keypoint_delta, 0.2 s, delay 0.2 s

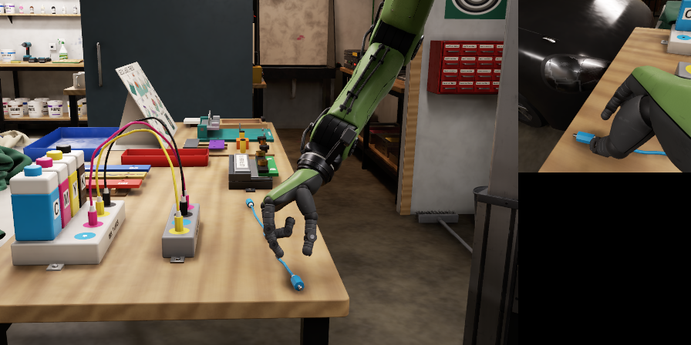R 55 336 847, 12 81 -57, -99 3 -17, 16, tips 15 25 125, 15 69 126, 7 43 73, -10 40 66. Base. Camera 388, 0 24 97, 100 -1 0

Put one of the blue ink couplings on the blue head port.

R506517489490500498499498500t500502500i500498500m500500500r500500500 B500500500
